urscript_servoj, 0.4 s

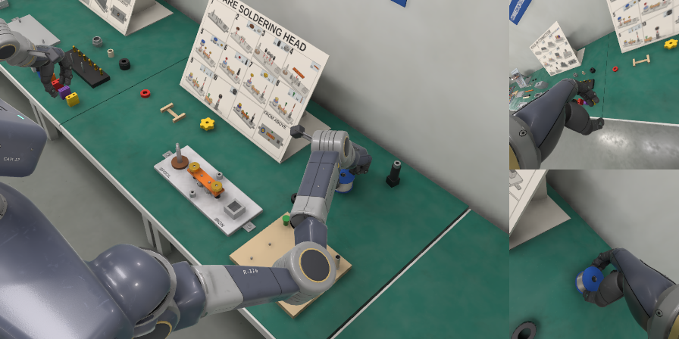R joints 28 72 -69 48 48 -57 24, 721 -258 32, 0 0 -100, 100 -8 0, 42, tips 15 17 124, 24 75 125, 6 75 125, -10 40 61, -21 40 55. L joints 85 104 -84 104 82 -63 40, 478 399 193, 0 0 -100, -97 -26 0, 33, tips 15 -23 125, 23 -70 125, 7 -70 126, -10 -40 66, -21 -39 60. Torso joints 502. Base. Camera -175 -587 1097, 56 37 -74, 54 -84 0
servoj([0.4924, 1.2498, -1.2095, 0.8297, 0.8392, -1.0020, 0.4237]) # right
rq_move(142) # right
set_thumb([0.015, 0.017, 0.124]) # right
set_index([0.024, 0.075, 0.125]) # right
set_middle([0.006, 0.075, 0.125]) # right
set_ring([-0.010, 0.040, 0.061]) # right
set_little([-0.021, 0.040, 0.055]) # right
servoj([1.4847, 1.8134, -1.4604, 1.8079, 1.4365, -1.0968, 0.6943]) # left
rq_move(168) # left
set_thumb([0.015, -0.023, 0.125]) # left
set_index([0.023, -0.070, 0.125]) # left
set_middle([0.007, -0.070, 0.126]) # left
set_ring([-0.010, -0.040, 0.066]) # left
set_little([-0.021, -0.039, 0.060]) # left
set_torso([0.502])
set_base([0.000, 0.000, 0.0000])

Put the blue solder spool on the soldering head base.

servoj([0.4991, 1.2682, -1.1959, 0.8833, 0.8386, -1.0544, 0.4533]) # right
rq_move(181) # right
set_thumb([0.016, 0.038, 0.120]) # right
set_index([0.023, 0.063, 0.123]) # right
set_middle([0.006, 0.064, 0.122]) # right
set_ring([-0.010, 0.041, 0.058]) # right
set_little([-0.021, 0.041, 0.053]) # right
servoj([1.4878, 1.8132, -1.4593, 1.8100, 1.4369, -1.0963, 0.6936]) # left
rq_move(169) # left
set_thumb([0.015, -0.023, 0.124]) # left
set_base([0.000, 0.000, 0.0003])
